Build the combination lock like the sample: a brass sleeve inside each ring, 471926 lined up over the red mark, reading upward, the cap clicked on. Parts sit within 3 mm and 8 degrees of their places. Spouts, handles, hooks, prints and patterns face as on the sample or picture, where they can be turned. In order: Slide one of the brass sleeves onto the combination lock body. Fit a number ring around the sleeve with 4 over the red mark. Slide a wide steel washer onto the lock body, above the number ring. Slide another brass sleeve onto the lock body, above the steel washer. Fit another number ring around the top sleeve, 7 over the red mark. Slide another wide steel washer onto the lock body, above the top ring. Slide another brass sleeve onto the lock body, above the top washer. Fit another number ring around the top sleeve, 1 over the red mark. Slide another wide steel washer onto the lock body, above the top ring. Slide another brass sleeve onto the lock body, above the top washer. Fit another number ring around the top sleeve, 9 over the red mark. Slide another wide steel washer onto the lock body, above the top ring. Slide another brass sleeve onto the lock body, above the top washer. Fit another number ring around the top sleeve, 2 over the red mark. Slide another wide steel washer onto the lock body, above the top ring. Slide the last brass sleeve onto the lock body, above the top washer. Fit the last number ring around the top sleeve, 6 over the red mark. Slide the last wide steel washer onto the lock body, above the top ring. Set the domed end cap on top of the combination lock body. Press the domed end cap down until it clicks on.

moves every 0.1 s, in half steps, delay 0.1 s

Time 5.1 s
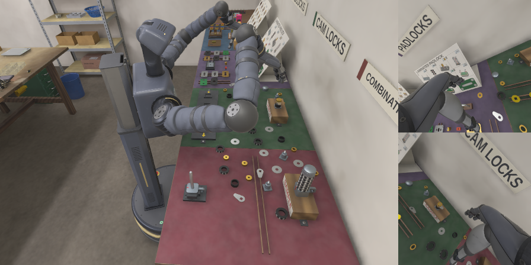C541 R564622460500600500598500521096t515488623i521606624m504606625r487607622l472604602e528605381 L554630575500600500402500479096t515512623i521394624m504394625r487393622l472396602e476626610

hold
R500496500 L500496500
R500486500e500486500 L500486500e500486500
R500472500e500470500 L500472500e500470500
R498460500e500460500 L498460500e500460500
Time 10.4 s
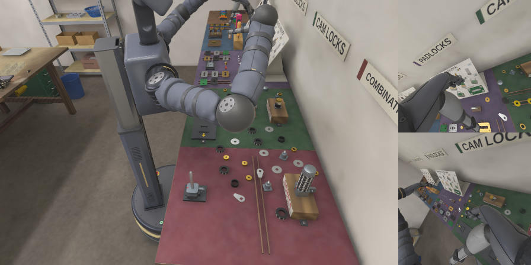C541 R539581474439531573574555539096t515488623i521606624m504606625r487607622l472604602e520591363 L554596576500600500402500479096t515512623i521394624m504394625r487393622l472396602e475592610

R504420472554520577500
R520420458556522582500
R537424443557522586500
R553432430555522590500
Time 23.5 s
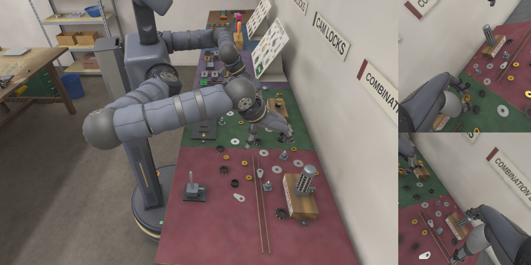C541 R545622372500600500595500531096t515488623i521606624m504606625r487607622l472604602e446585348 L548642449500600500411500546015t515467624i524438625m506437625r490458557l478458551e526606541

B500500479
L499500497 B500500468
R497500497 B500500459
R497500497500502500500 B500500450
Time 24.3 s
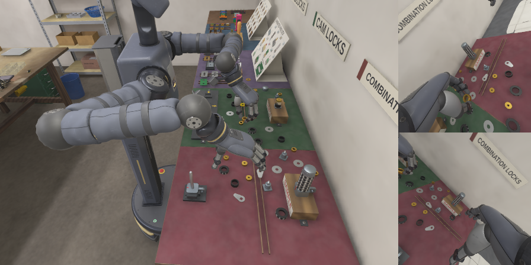C541 R519622350500600500600500508096t515488623i521606624m504606625r487607622l472604602e416585350 L538643425500600500424500565015t515467624i524438625m506437625r490458557l478458551e538606519

B500500424
R498498500 B500500423
B500500423
L500500502 B500500424
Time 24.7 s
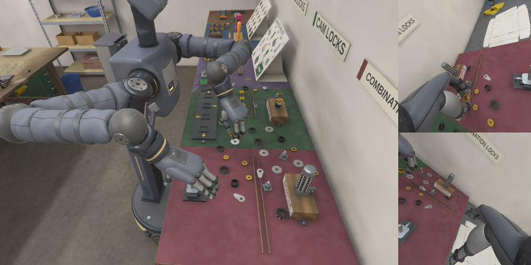C541 R487622334500600500599500484096t515488623i521606624m504606625r487607622l472604602e387585359 L523643402500600500442500581015t515467624i524438625m506437625r490458557l478458551e545606495

B500500427
B500500432
B500500439
B500500446
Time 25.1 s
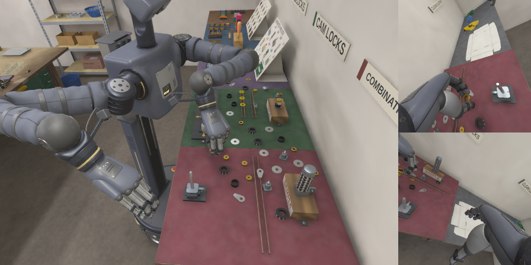C541 R453622327500600500593500463096t515488623i521606624m504606625r487607622l472604602e362585373 L504643385500600500462500592015t515467624i524438625m506437625r490458557l478458551e547606470

B500500454
R503500501 B500500463
R503500501 L503500501 B500500473
L504500503 B500500483
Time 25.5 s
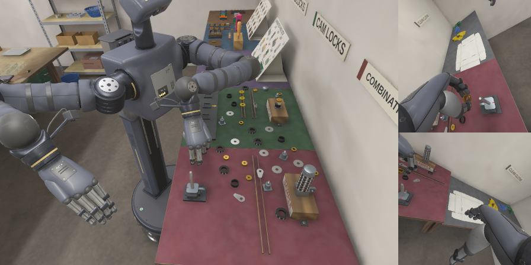C541 R431622326500600500586500449096t515488623i521606624m504606625r487607622l472604602e348585386 L490643376500600500476500597015t515467624i524438625m506437625r490458557l478458551e545606454

R505500502
hold
hold
Li499501500m500505498r500499500
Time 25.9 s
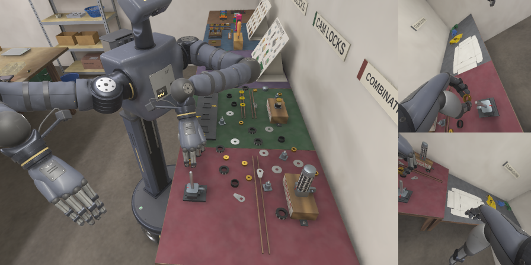C541 R427622327500600500585500447096t515488623i521606624m504606625r487607622l472604602e345585388 L488643375500600500479500598015t515467624i524438625m506437625r490458557l478458551e544606451

hold
hold
L500504500e500496500
L500508500e501486502
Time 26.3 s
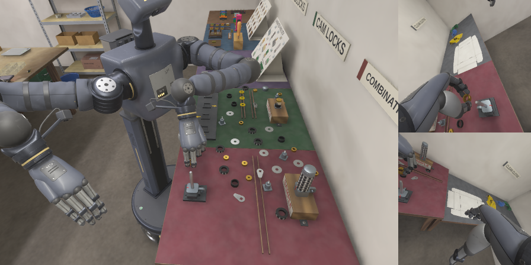C541 R427622327500600500585500447096t515488623i521606624m504606625r487607622l472604602e345585388 L488643375500600500478500598015t515467624i523437625m506437625r490457557l478458551e544606451

Le501488502
hold
hold
hold
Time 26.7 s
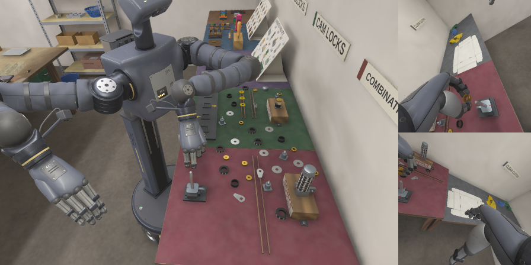C541 R427622327500600500585500447096t515488623i521606624m504606625r487607622l472604602e345585388 L488644375500600500478500598015t515467624i523437625m506437625r490457557l478458551e544604452

L496516502e500494500
L495532503e501486502
L497536504
L499536503
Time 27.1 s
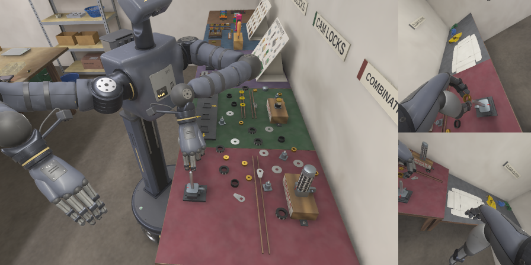C541 R427622327500600500585500447096t515488623i521606624m504606625r487607622l472604602e345585388 L487648375500600500478500598015t515467624i523437625m506437625r490457557l478458551e544603452

L500528500
L500522500
L500514500
L500512500
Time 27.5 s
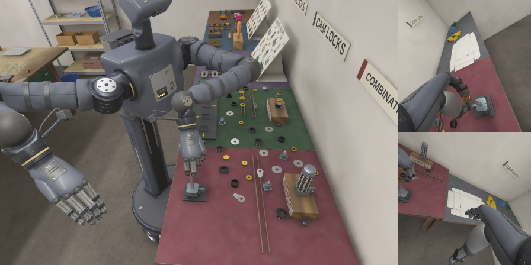C541 R428622327500600500585500447096t515488623i521606624m504606625r487607622l472604602e345585388 L487654375500600500478500598015t515467624i523437625m506437625r490457557l478458551e545606452

L501512502
L501516502e501520502
L500528500
L500540500
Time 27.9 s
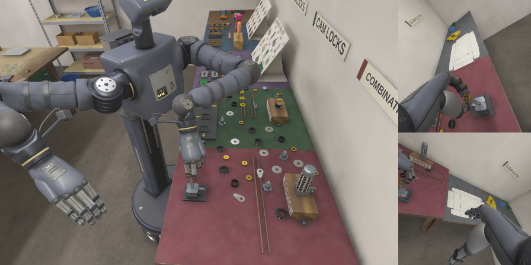C541 R427622327500600500585500447096t515488623i521606624m504606625r487607622l472604602e345585388 L487657375500600500478500598015t515467624i523437625m506437625r490457557l478458551e545609452

L498544501
L498544501e496538500
L501546502e497544504
L501546502e497550506
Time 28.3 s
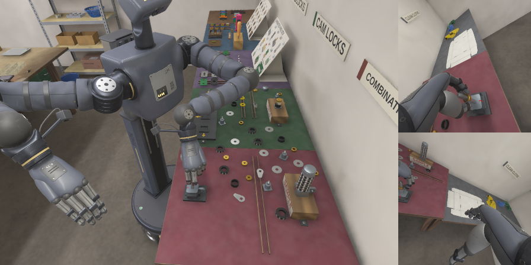C541 R427622327500600500585500447096t515488623i521606624m504606625r487607622l472604602e345585388 L487668375500600500478500598015t515467624i523437625m506437625r490457557l478458551e544616452

L500540500e492554507
L498534501t500493498i500503499r500500499e494540506
L498522501t500492498m499506498e496526505
L498512501t500490497e495522503
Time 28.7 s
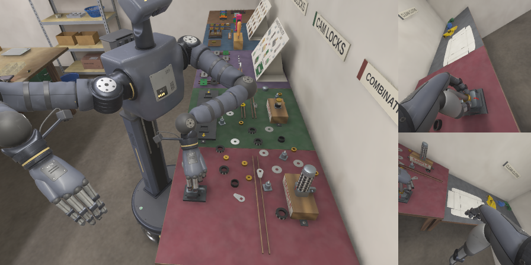C541 R428622327500600500585500447096t515488623i521606624m504606625r487607622l472604602e345585388 L487676375500600500478500598015t515467624i523438625m506437625r490457556l478458551e543626453

Lm500506497e496512502
hold
Lm500507497
hold
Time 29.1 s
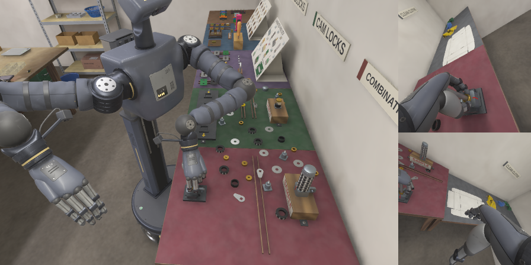C541 R428622327500600500585500447096t515488623i521606624m504606625r487607622l472604602e345585388 L487677375500600500478500598014t515466624i524438625m506437624r490457556l478458551e543629454

Lt500493498m500505498
L500498500t500498500i500501500m500502500
L500496500t500501500i500499500m500499500
L500492500t500502500i500498500m500498500
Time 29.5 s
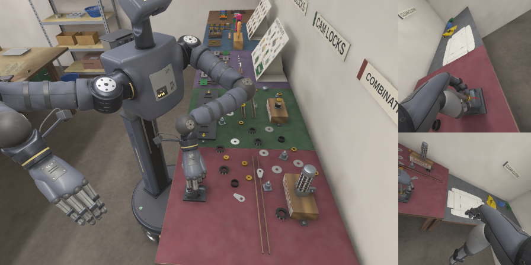C541 R427622327500600500585500447096t515488623i521606624m504606625r487607622l472604602e345585388 L487677375500600500478500598015t514467624i524438625m506436625r490457556l478458551e543629454

L500488500t500503500i500496500m500497500
L501474502t500504500i500495500m500496500
L501458502t500513500i500488500m500488500r500500503l500500503
L500438500t501514500i500488500m500489500r500501504l500501503
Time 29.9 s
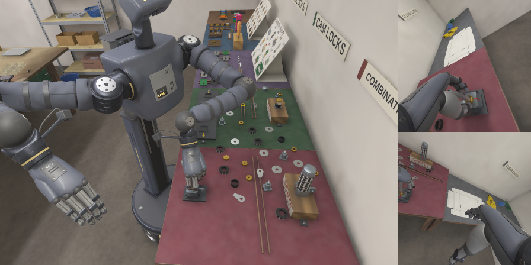C541 R427622327500600500585500447096t515488623i521606624m504606625r487607622l472604602e345585388 L487672375500600500478500598024t514472624i524433625m506432625r490457556l478458551e543627454

L500420500m500492500r500502507l501502506e503450489
L506406503r500501504l500501503e511430494
L516406507500498500500t500502500r500499503l500500503e512434500
L548438524500492500500i500499500r500500502l500500502
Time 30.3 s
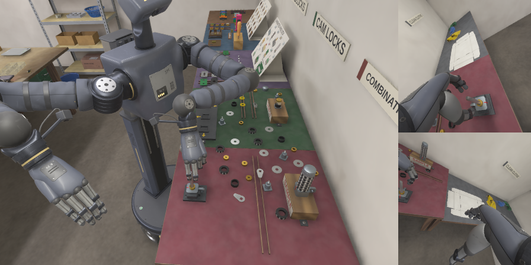C541 R427622327500600500585500447096t515488623i521606624m504606625r487607622l472604602e345585388 L488654376500600500478500598047t515484624i524422625m506422625r490459563l478460557e544616452

L581476540500486500500
L597498547500484500500
L597506552500484500500r500501501l501500501
L593506554502482499500r500501501
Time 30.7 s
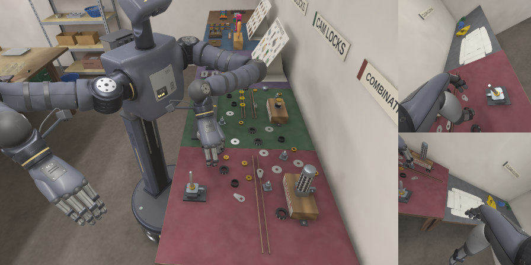C541 R428622327500600500585500447096t515488623i521606624m504606625r487607622l472604602e345585388 L505649384500600499468501595048t515485624i524421625m506422625r490459564l478460558e553612462

L589506554502482499500r500500501l500501501e541502578
L588506556500482500500r500500501l500501501e536500583
L588506561500482500500e535498588
L586506565500482500500
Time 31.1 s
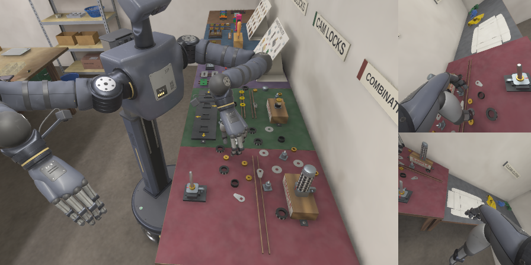C541 R427622327500600500585500447096t515488623i521606624m504606625r487607622l472604602e345584388 L526650397500600499455501589048t515485624i524421625m506422625r490460566l479461560e563614481

L582504567503482501500
L579504568502482499500
L576506572500480500500
L574506576500480500500e503496592
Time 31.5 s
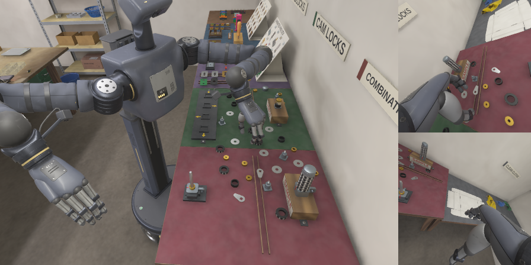C541 R427622327500600500585500447096t515488623i521606624m504606625r487607622l472604602e345586388 L544651412500600500443500582048t515485624i524421625m506422625r490460566l479461560e568615501

L571508580502480499500
L567508584502480499500
L562506587500478500500
L555506588500478500500
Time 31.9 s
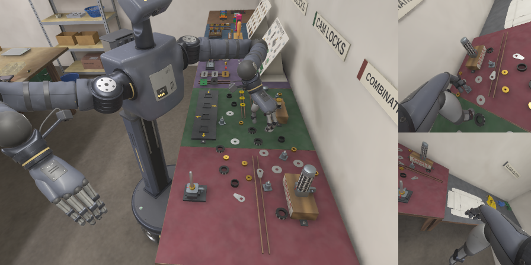C541 R428622327500600500585500447096t515488623i521606624m504606625r487607622l472604602e345585388 L559653430500600500431500572048t515485624i524421625m506422625r490460566l479461560e568614522

L551506593500480500500
L546506596500480500500
L541506599502478499500
L534506600502478499500
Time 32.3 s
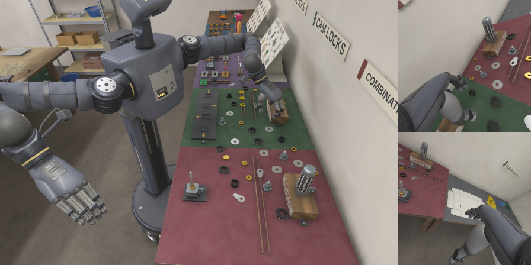C541 R428622327500600500585500447096t515488623i521606624m504606625r487607622l472604602e345585388 L570654451500600499420501560048t515485624i524421625m506422625r490460566l479461560e561614544

L530506600500478500500
L524506601501480502500
L518506604501480502500
L512506605500480500500
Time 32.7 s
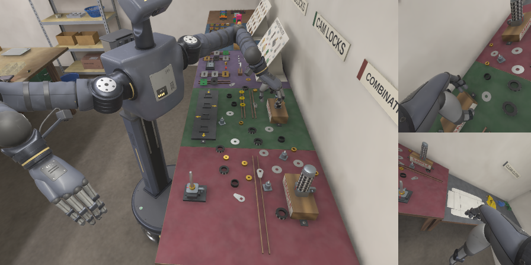C541 R428622327500600500585500447096t515488623i521606624m504606625r487607622l472604602e345585388 L577656474500600500411500546048t515485624i524421625m506422625r490460566l479461560e549610564

L508506605500480500500
L503508605500480500500e410476565
L499508606502480499500e406476557
L493514604502480499500e403472549
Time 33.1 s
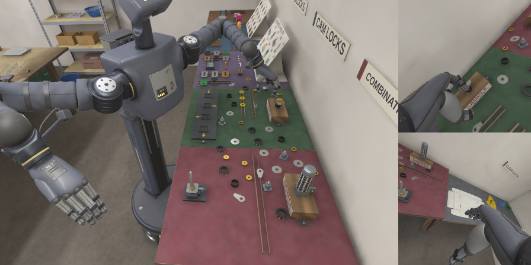C541 R427622327500600500585500447096t515488623i521606624m504606625r487607622l472604602e345585388 L578657497500600499405500532048t515485624i524421625m506422625r490460566l479461560e530603580

L491524603501482502500e403470540
L487528601500482500500e406474529
L484532600500482500500e408476523
L481534597500484500500
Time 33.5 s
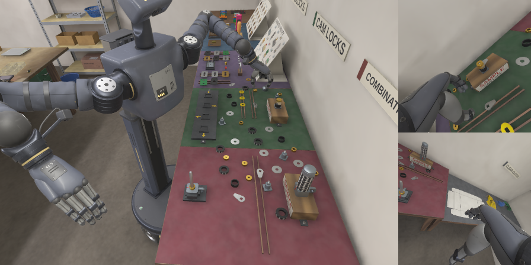C541 R427622327500600500585500447096t515488623i521606624m504606625r487607622l472604602e345585388 L575663520500600500402500518048t515485624i524421625m506422625r490460566l479461560e508597589

L477534599500484500500
L474532599500484500500
L472530595501484502500
L473530588501484502500e437492498
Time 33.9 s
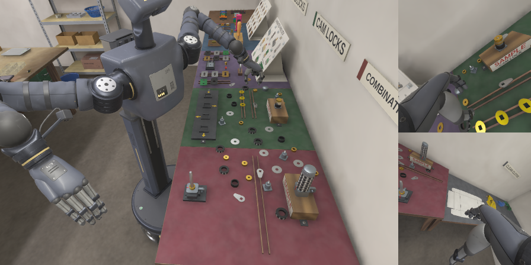C541 R427622327500600500585500447096t515488623i521606624m504606625r487607622l472604602e345585388 L570670543500600499400500505048t515485624i524421625m506422625r490460566l479461560e489592592

L476530577502486499500
L482530554502492499500
L487530535500494500500
L494522517
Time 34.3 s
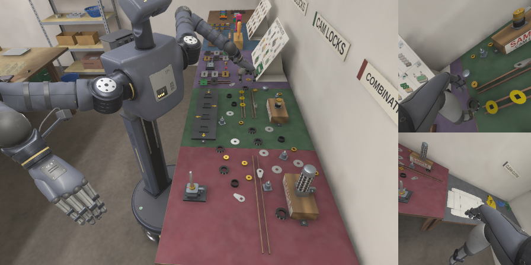C541 R427622327500600500585500447096t515488623i521606624m504606625r487607622l472604602e345585388 L565677557500600500400500497048t515485624i524421625m506422625r490460566l479461560e478591591

L498512508
L499506503
hold
hold
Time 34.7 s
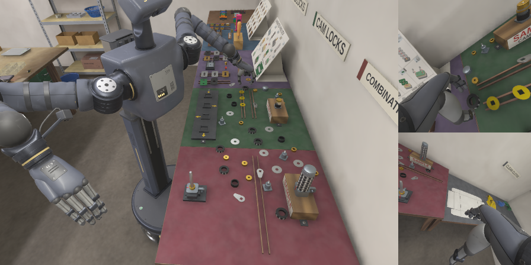C541 R427622327500600500585500447096t515488623i521606624m504606625r487607622l472604602e345585388 L565679559500600500400500496048t515485624i524421625m506422625r490460566l479461560e477593591

L499512498
L499526498
L500528500
L500524500
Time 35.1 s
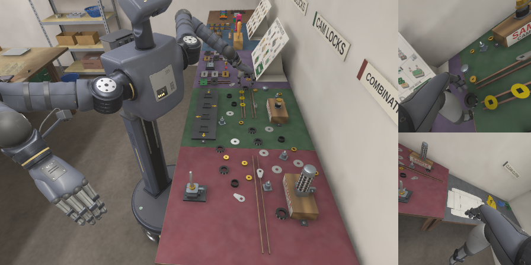C541 R427622327500600500585500447096t515488623i521606624m504606625r487607622l472604602e345585388 L564683559500600500400500496048t515485624i524421625m506422625r490460566l479461560e478595592

L500520500
L500514500
hold
L500502500
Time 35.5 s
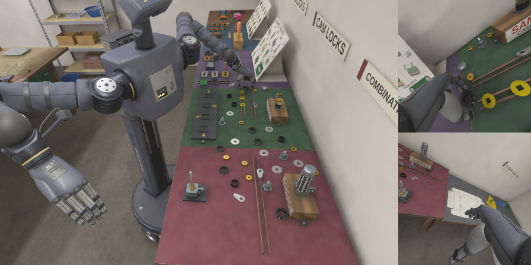C541 R427622327500600500585500447096t515488623i521606624m504606625r487607622l472604602e345585388 L564687559500600500400500496048t515485624i524421625m506422625r490460566l479461560e479599592

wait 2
Lt500496500i500504500m500504500
Lt500489500i500511500m500511500
Lt500495500i500502500m500502500r500500499l500500499
Lt501489499i499504500m500503499r500500497l501500497
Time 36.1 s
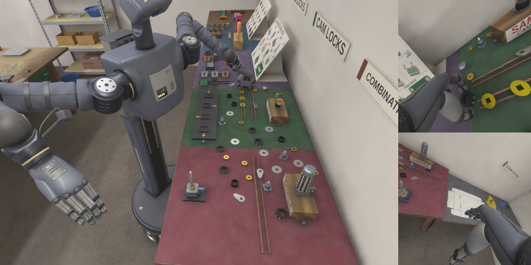C541 R427622327500600500585500447096t515488623i521606624m504606625r487607622l472604602e345585388 L564687559500600500400500496040t515481624i524426625m506426625r490460566l479461560e479599592

Lt501486497i499505499m500505498
Lr500500497l501499497
Li499508499m500507499r500500497l501500497
Lt500494499i500505499m500505499r500500497l500500498
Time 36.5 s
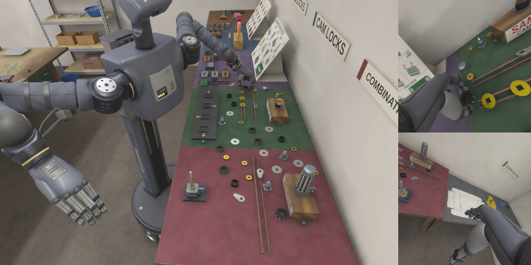C541 R427622327500600500585500447096t515488623i521606624m504606625r487607622l472604602e345585388 L564687559500600500400500496032t516475624i524427625m506428625r490460563l479461557e479599592

L500500500r500500497l500500498
Lt500493499m500504499r500500497l500500498
Ll500499498
hold
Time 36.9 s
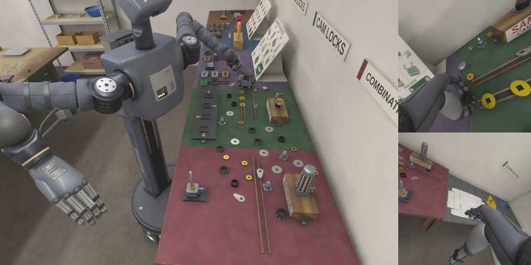C541 R427622327500600500585500447096t515488623i521606624m504606625r487607622l472604602e345585388 L564687559500600500400500496032t515476624i524429625m506429625r491460559l479461554e479599592

L500494500r499499498l500499499
L500484500
L501472497
L501460490500502500500t500492498r500498499l500499499
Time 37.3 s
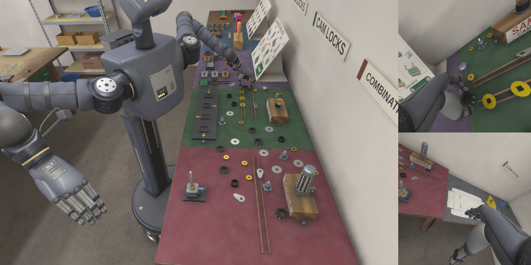C541 R428622327500600500585500447096t515488623i521606624m504606625r487607622l472604602e345585388 L565685559500600500400500496032t515476624i524429625m506429625r490459557l479460552e478597592

L503448473500508500500
L508444452500516500500e513464495
L512454427500526500500e530476497
L513466408500532500500e547490499
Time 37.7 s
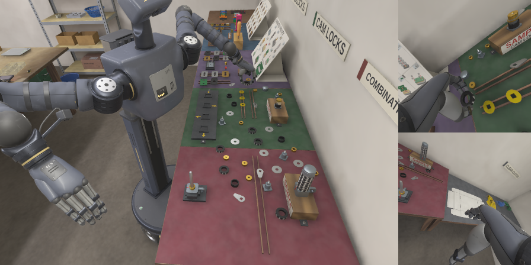C541 R427622327500600500585500447096t515488623i521606624m504606625r487607622l472604602e345585388 L565675553500600500400500502032t515476624i524429625m506429625r490458556l478459551e479590591

L510478398501534502500e560502501
L508484395500536500500
L507486396500536500500
L504486395500536500500
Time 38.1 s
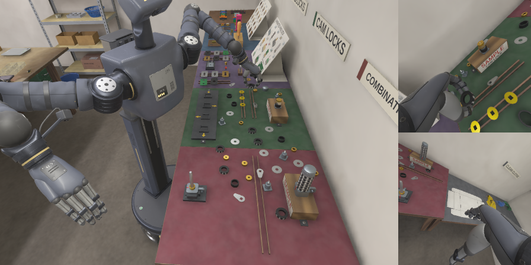C541 R428622327500600500585500447096t515488623i521606624m504606625r487607622l472604602e345585388 L568669531500600501404500528032t515476624i524429625m506429625r490458556l478459551e492589591

L499486395498536501500
L498486396498536501500
L494486398499536498500
L491486400499536498500e581538474
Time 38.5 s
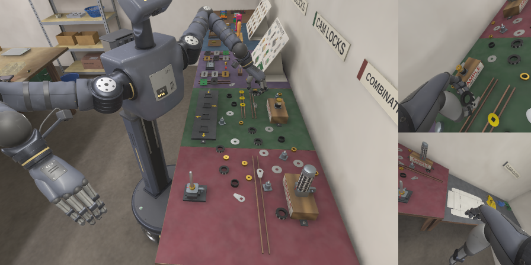C541 R427622327500600500585500447096t515488623i521606624m504606625r487607622l472604602e345585388 L568666508500600500415499553032t515476624i524429625m506429625r490458556l478459551e510593588

L487486402498536501500e582542466
L485486403498536501500
L482486405500536500500
L479486404500536500500
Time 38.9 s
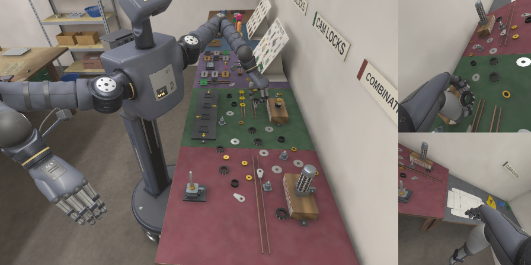C541 R427622327500600500585500447096t515488623i521606624m504606625r487607622l472604602e345585388 L565663485500600500434500575032t515476624i524429625m506429625r490458556l478459551e529602581

L475486404500538500500
L472486408499538498500
L469486410497536499500
L464486410498536501500
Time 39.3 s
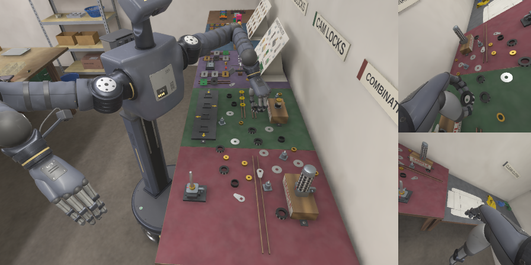C541 R428622327500600500585500447096t515488623i521606624m504606625r487607622l472604602e345585388 L560659464500600500458500591032t515476624i524429625m506429625r490458556l478459551e546610567

L462484411500536500500e559522413
L461486412500536500500e553516409
L457486414500536500500e545514404
L451486415500536500500e539514405
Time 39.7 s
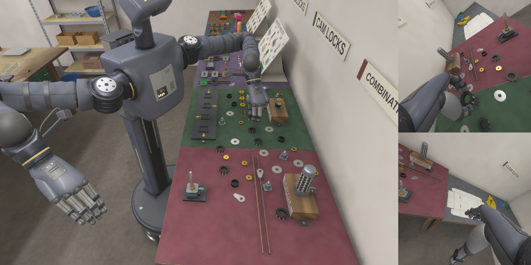C541 R428622327500600500585500447096t515488623i521606624m504606625r487607622l472604602e345585388 L551656444500600500485500599032t515476624i524429625m506429625r490458556l478459551e560615547

L447486417498536501500e531510403
L446486418498536501500
L444486419500536500500
L442484420500536500500
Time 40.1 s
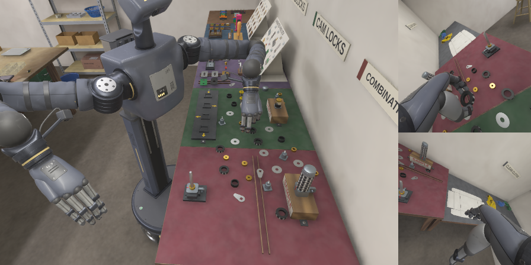C541 R428622327500600500585500447096t515488623i521606624m504606625r487607622l472604602e345585388 L540653426500600500513500599032t515476624i524429625m506429625r490458556l478459551e567618525

L437486423498536501500
L433486425497536499500t501491498m500505498r500499500
L432486426499536498500t501489498i499505499
L427486426500536500500t501488497m500506498e481490394
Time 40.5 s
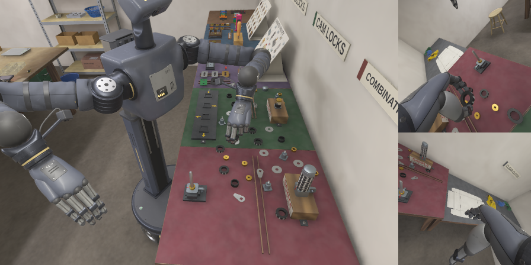C541 R428622327500600500585500447096t515488623i521606624m504606625r487607622l472604602e345585388 L526650408500600500540500592032t515476624i524429625m506429625r490457556l478459551e568618501

L425486427498536501500e473486396
L423484431498536501500t501487497i499506499
L420486434498536501500m500507499
L421486436500534500500
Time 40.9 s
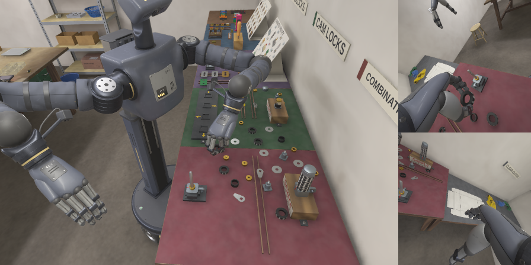C541 R427622327500600500585500447096t515488623i521606624m504606625r487607622l472604602e345585388 L509647392500600500564500577032t516475624i524429625m506429624r490457556l478459551e562616477

L427486442500530500500
L435488452498528501500
L451492465498522501500
L468496479500514500500e477478471
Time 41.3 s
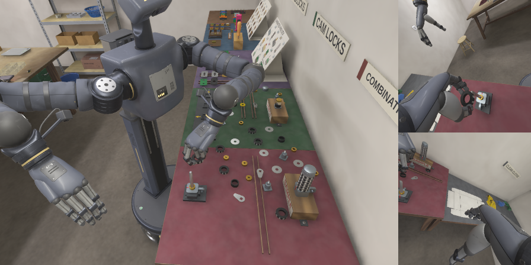C541 R427622327500600500585500447096t515488623i521606624m504606625r487607622l472604602e345585388 L493644379500600500581500558031t516475624i524429625m506429625r490457556l478459551e550615458

L482498487t500490498i499505499m500506498e491472487
L492496493t499492499m500505499e494484494
L496498497498500501500i499504500e499492498
Lm500505498e501500502
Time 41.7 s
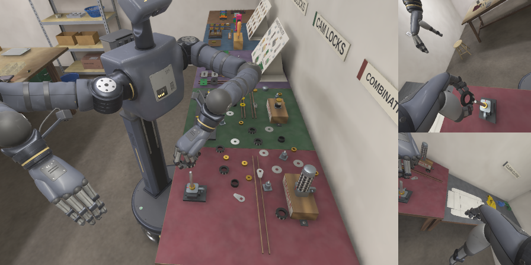C541 R427622327500600500585500447096t515488623i521606624m504606625r487607622l472604602e345584388 L488643375500600501585500553032t515476624i524429625m506429625r490457556l478459551e546611453

Re500504500 Lt501491498
hold
hold
hold
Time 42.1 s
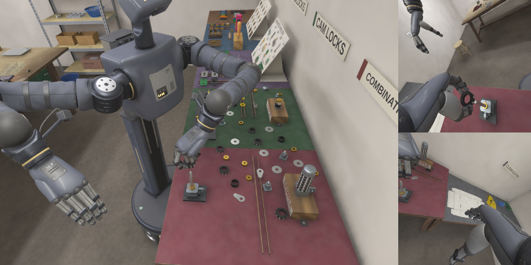C541 R427623327500600500585500447096t515488623i521606624m504606625r487607622l472604602e345585388 L488644375500600500585500553032t515476624i524429626m506429625r490457556l478459551e546612453

L499516503500506500500e499494498
Re500500500 L500532504501512502500e501490502
L502538504e503494501
L501538502500502500500e503494501
